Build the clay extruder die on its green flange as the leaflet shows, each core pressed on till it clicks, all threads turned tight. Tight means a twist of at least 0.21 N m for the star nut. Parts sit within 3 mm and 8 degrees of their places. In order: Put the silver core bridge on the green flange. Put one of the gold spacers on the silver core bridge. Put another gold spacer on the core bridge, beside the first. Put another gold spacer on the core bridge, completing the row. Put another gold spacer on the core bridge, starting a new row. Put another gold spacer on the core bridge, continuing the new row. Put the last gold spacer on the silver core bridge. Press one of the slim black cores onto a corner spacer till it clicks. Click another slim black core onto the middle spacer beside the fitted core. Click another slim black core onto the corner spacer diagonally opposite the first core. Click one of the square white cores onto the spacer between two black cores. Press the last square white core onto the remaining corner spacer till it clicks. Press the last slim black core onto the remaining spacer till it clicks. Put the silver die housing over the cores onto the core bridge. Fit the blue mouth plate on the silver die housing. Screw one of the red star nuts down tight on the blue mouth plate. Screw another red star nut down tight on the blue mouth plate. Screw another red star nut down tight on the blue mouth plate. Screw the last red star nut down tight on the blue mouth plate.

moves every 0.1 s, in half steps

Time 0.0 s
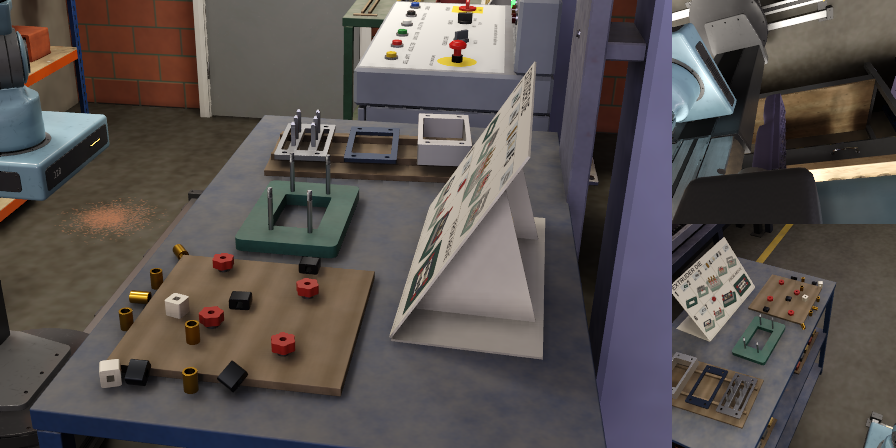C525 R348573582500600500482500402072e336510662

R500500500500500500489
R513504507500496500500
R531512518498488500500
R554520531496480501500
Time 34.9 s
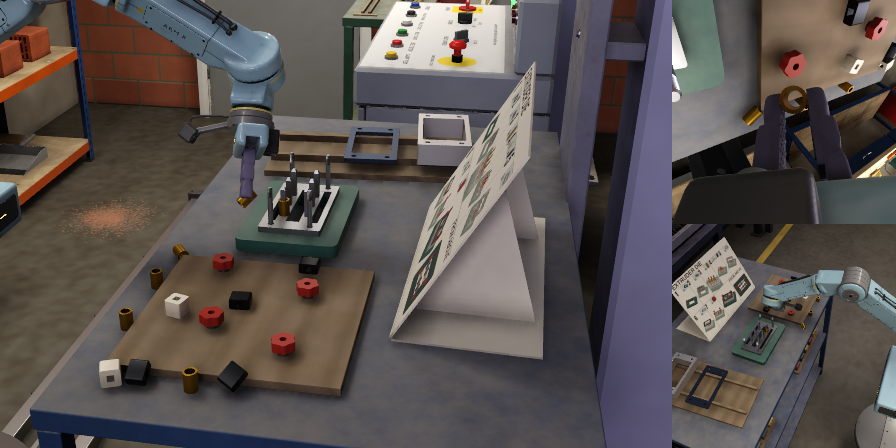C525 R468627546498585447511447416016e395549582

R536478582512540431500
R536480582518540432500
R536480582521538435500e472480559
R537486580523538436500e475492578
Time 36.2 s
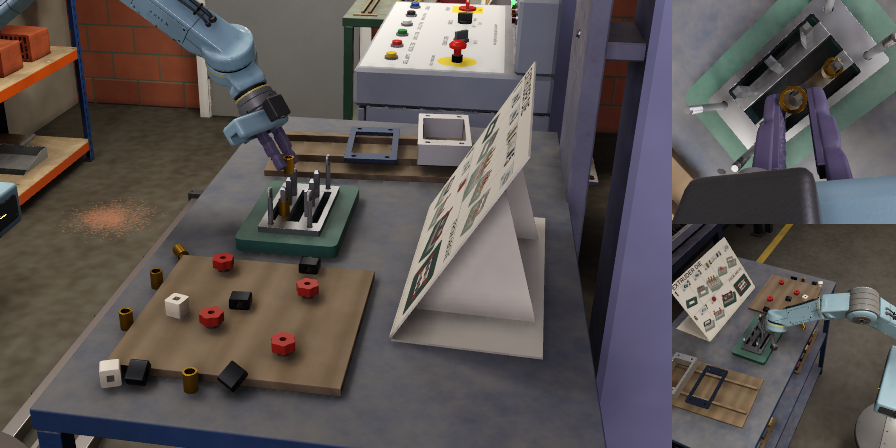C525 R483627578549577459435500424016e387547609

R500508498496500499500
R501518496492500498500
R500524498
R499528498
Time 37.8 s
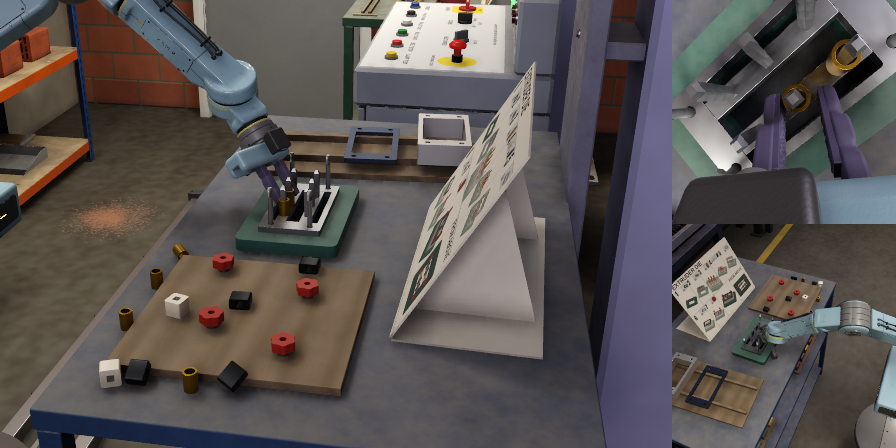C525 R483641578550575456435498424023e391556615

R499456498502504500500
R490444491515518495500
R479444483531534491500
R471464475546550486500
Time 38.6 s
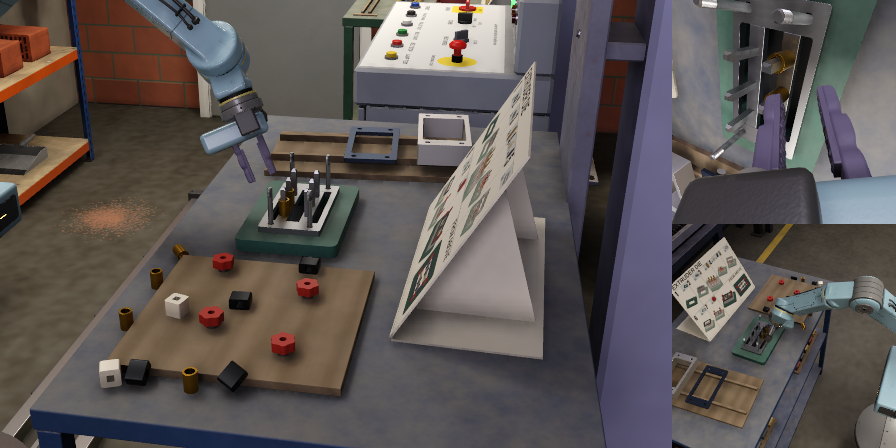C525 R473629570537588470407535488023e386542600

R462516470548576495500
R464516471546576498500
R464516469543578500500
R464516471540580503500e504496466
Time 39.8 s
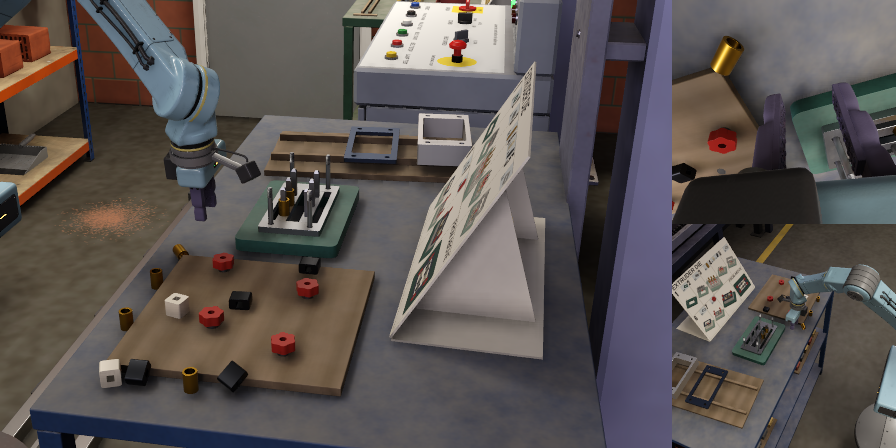C525 R448639551502599512530488595033e391544585

R464516471517582531500
R464514471515580532500
R466512471511576533500
R472510479508560529500e523532497
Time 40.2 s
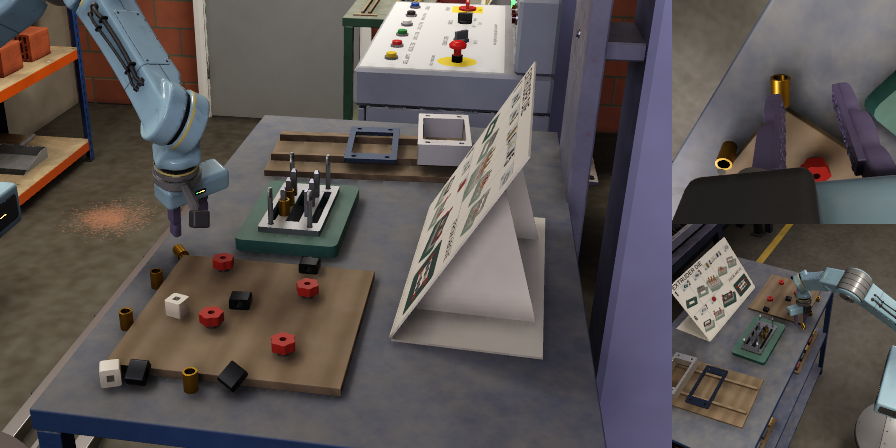C525 R440642545490596526581493558033e396550582

R481508485505542522500e522536509
R490504491502522511500e516526512
hold
R498500500500500500500
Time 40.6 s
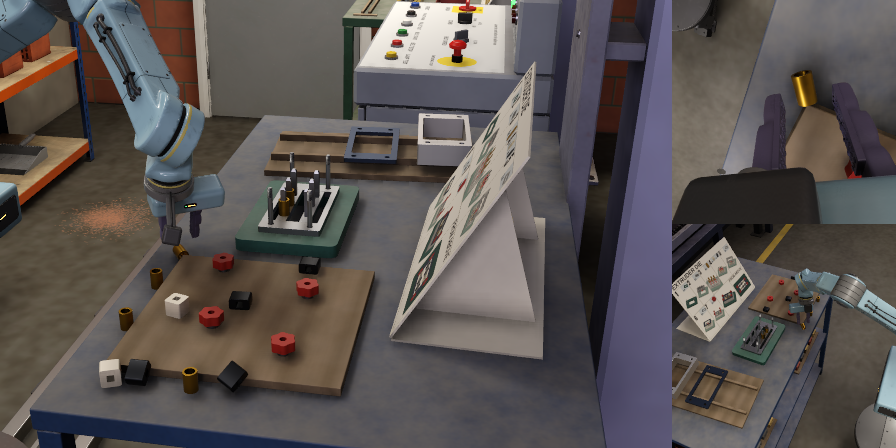C525 R438643543487594530591500540033e399555584

hold
R500500500
hold
R502500500501500502500
R502502500509498506500
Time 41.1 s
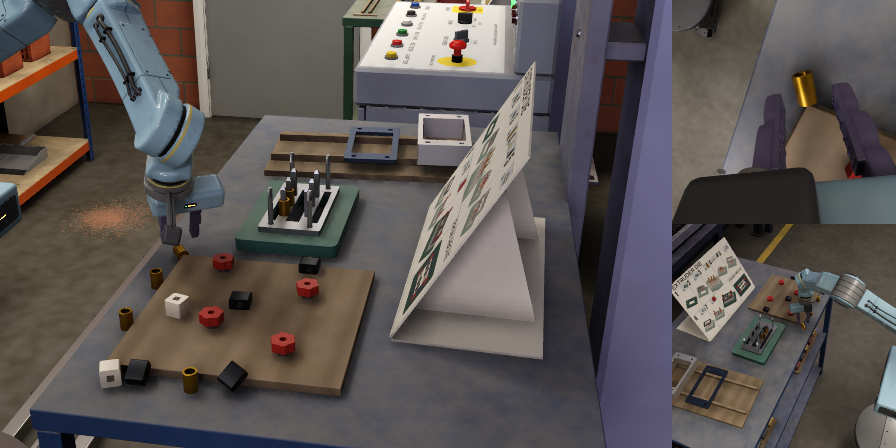C525 R438643543486594531591500541033e399556584

R502506500519496508492
R503510503528492513500
R505514503533492516500
R504524501526494512500
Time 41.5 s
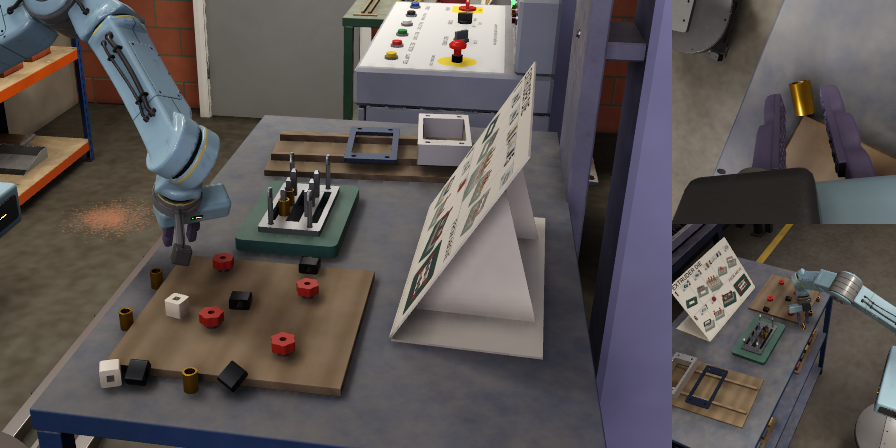C525 R439645544476585547589500545025e403561573

R502530500
R501522502503498503500
R503508503502500500475
R504500501
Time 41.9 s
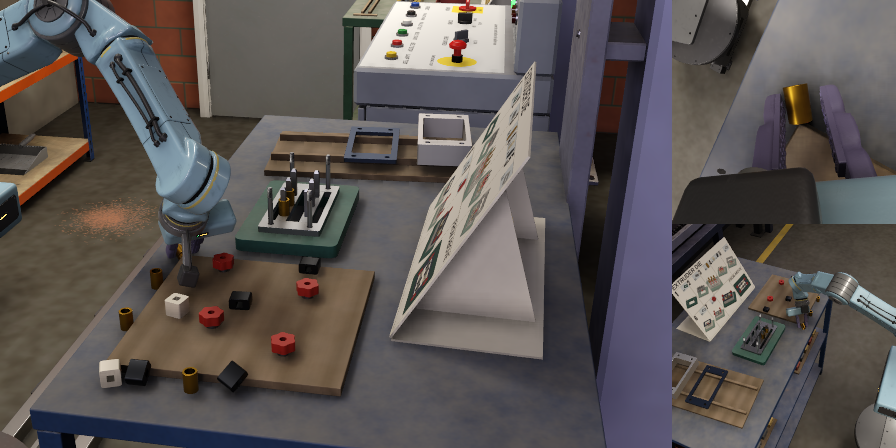C525 R439650544473582551589500546025e405565569

hold
hold
hold
hold
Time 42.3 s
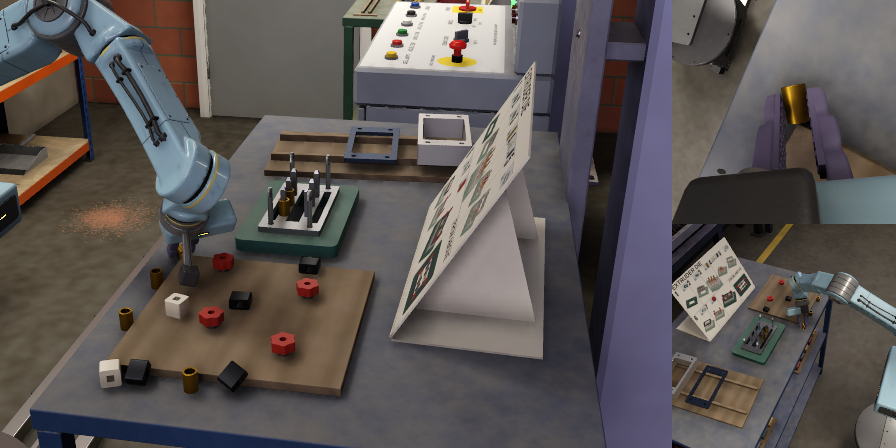C525 R439650544474582551589500546016e405565569

hold
hold
R500496500
R503478503499498498500
R508462508496496491500
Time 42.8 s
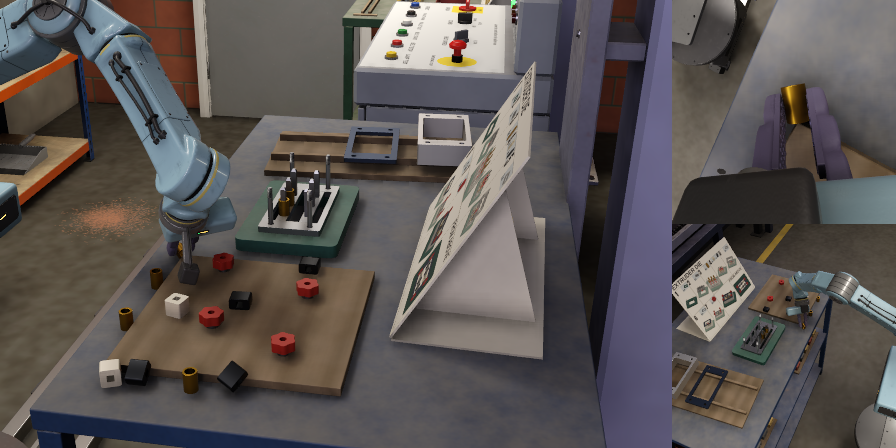C525 R440648544474582551589499546016e404564570

R528460529489490469500
R548466548481482448500
R559470557475476439500
R561472555472474436500
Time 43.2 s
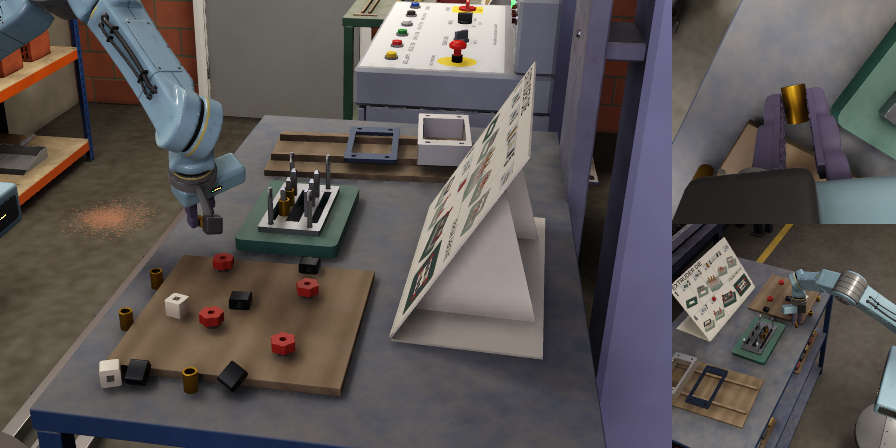C525 R449640553497593538578478558016e398553583

R563472556468474437500
R562472558465474438500
R562472558462474442500
R561470555460476443500
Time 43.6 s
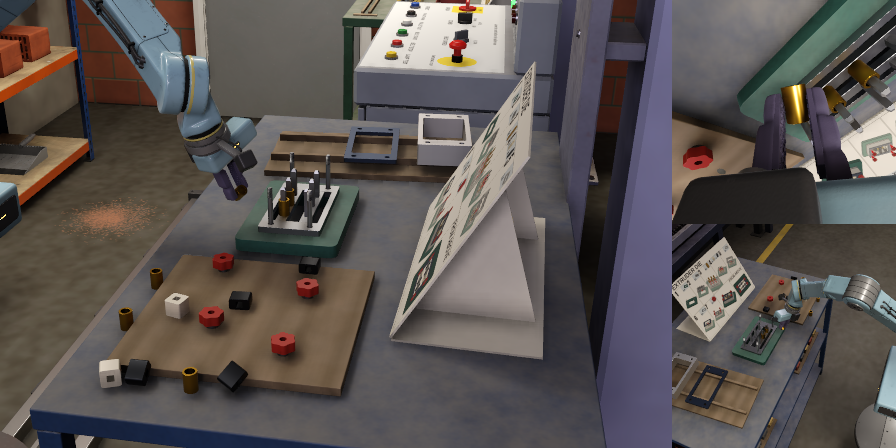C525 R463634565535592517551467579016e388544598

R552472549462480452500
R546476542464484459500
R542480539467486464500e480482508
R535484533470488468500e488492516
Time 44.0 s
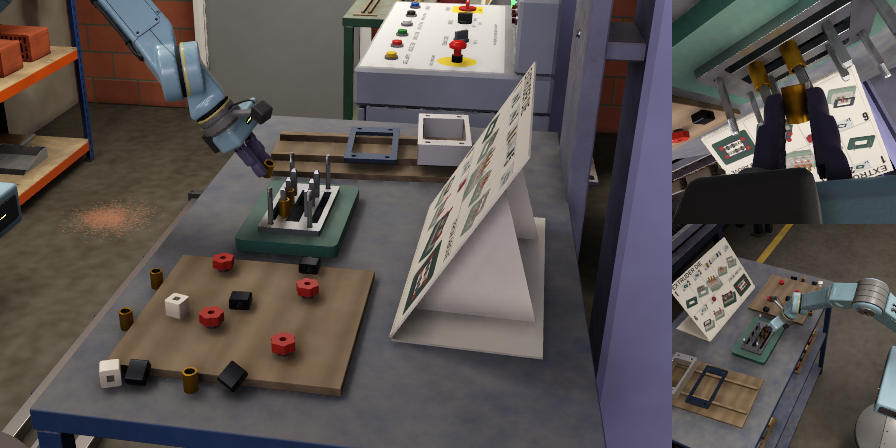C525 R473628575561579499531477592016e382540604

R529488527473490475500e494516550
R528492529474492478500e499540584
R529492527475492476500
R529498525475492476500
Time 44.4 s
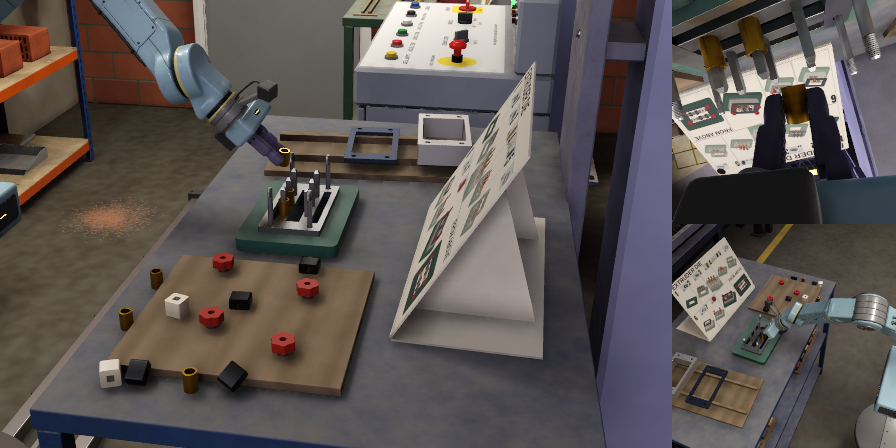C525 R479626580574566490521491597016e382547619

R526508522478494480500
R515508516486496489500
R505502505
hold
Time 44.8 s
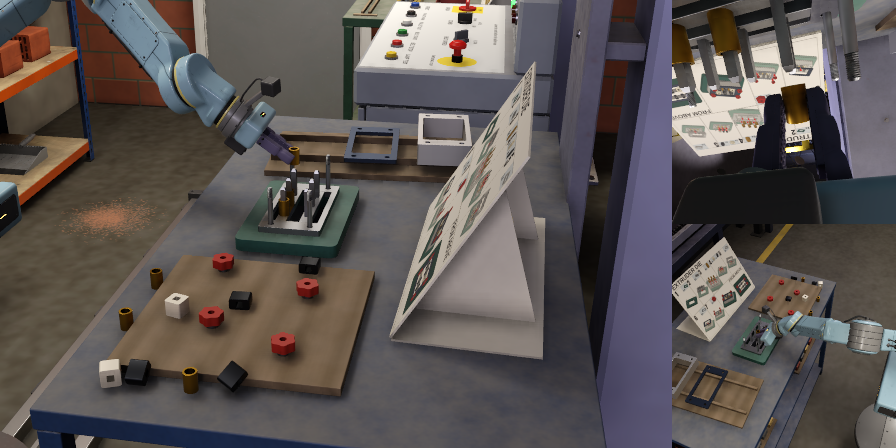C525 R483627584580558486518500598016e382557631

hold
hold
hold
R500510500
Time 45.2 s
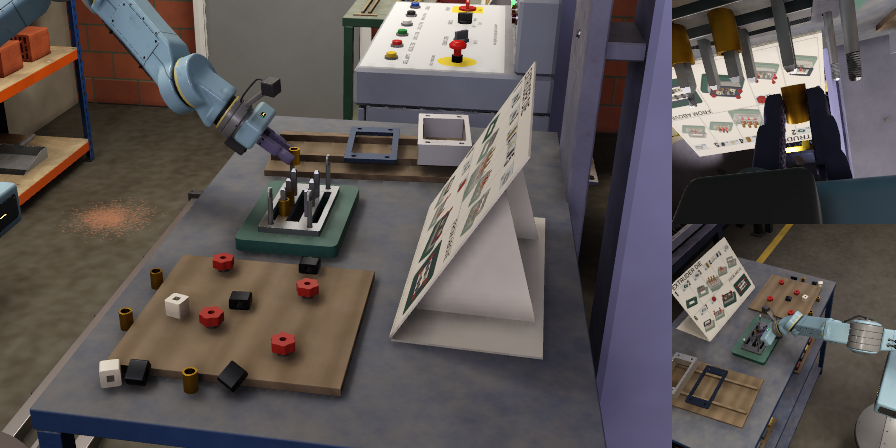C525 R483627584580558486518500598016e382557631

R500520502500500502500
R500526502
R500528500500500502500
R500538500
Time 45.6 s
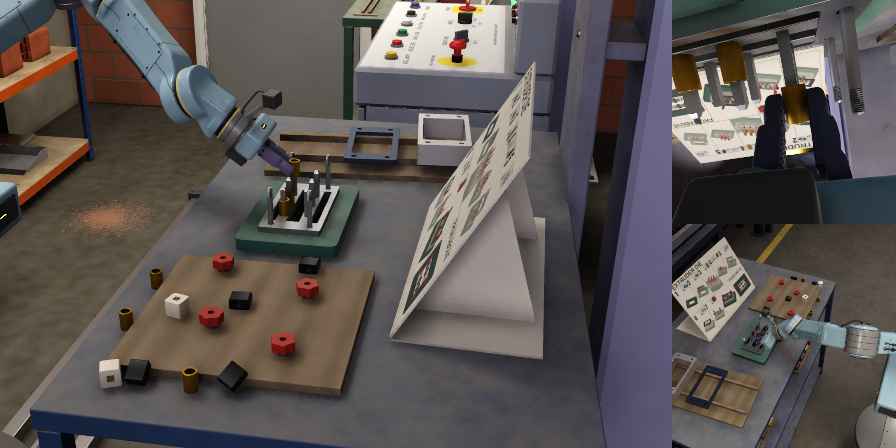C525 R483633584579559485518500598016e384561633

R500544500
R500542500
R500534500
R500518500
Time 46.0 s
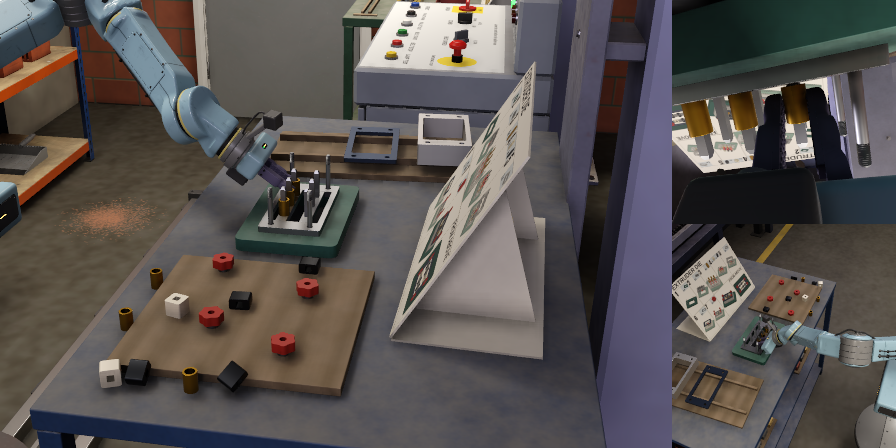C525 R483641584580559485518500598016e387569635

hold
hold
R500502500500500500510
R500500500500500500507
R500498498
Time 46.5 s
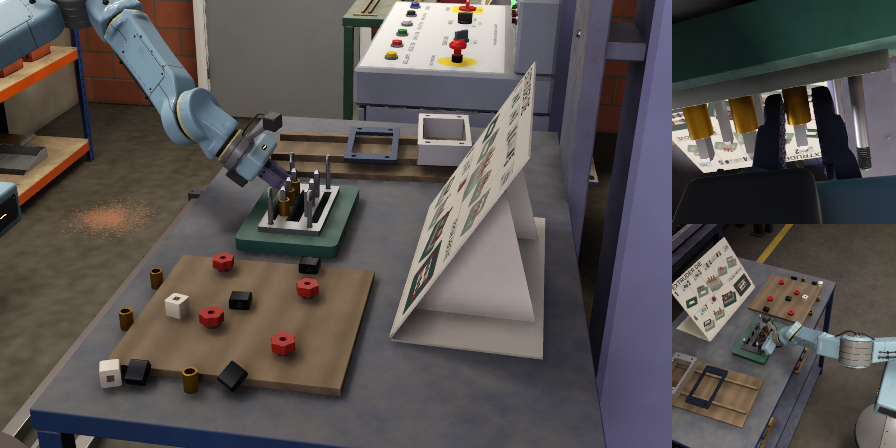C525 R483641584580559485518500598023e387570636

R500492498
R499476498
R497456497500500502500
R490440483501500506500
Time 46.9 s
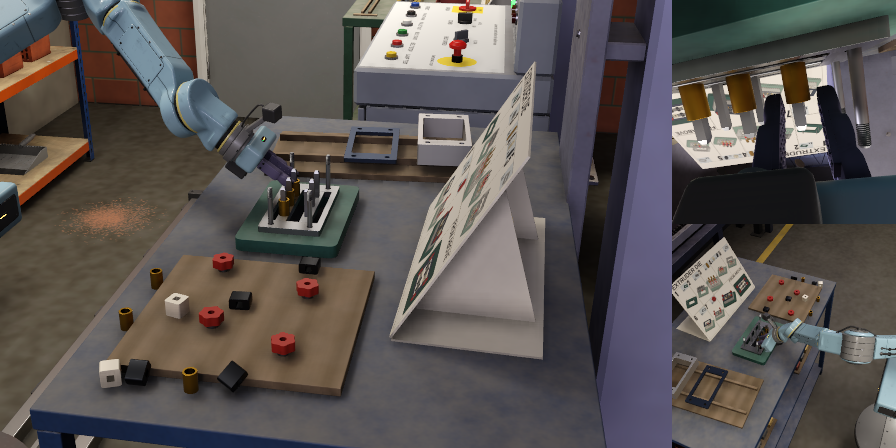C525 R482636583579559485518501598023e385564634

R481440469503500513500
R465462447503500521500
R456490434504500528500e493422398
R452506431506500528500e497436392
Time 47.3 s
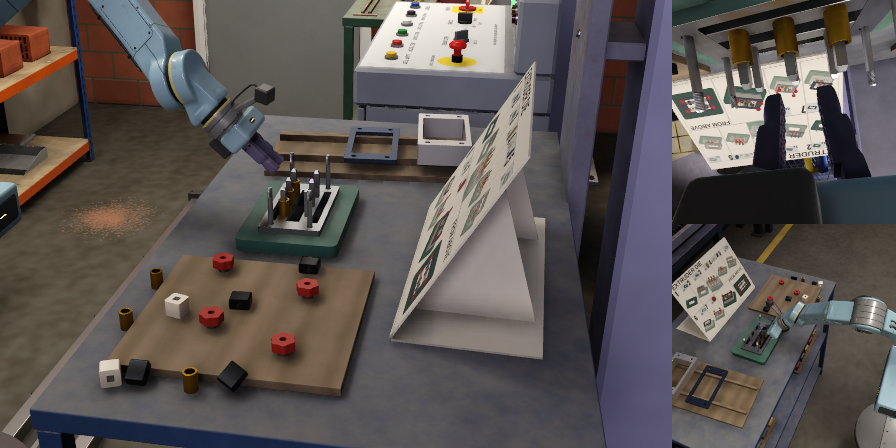C525 R475628573570570487518501598023e383545616

R454512434506500526500e500458412
R456516434504498526500e507486452
R451522429505500532500e516506475
R443526421506500536510e521512472
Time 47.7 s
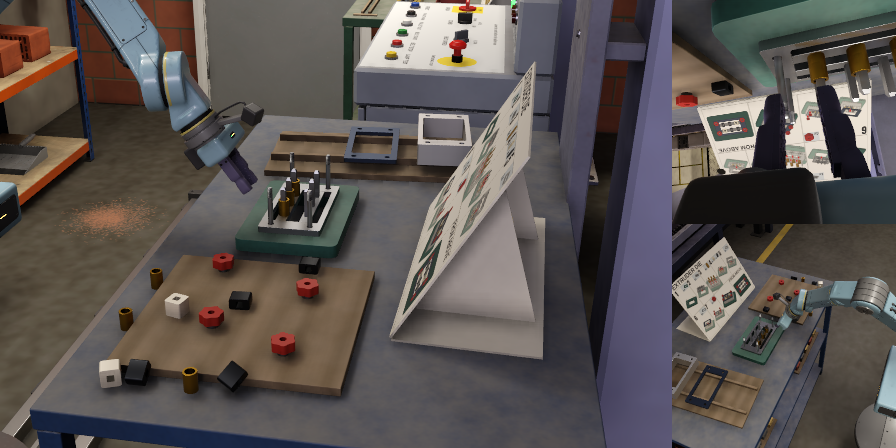C525 R465632559555583490517501599023e384541603

R437524409506500536500e525514463
R437524409506500536500
R439524412507500539500
R437524409507500539500
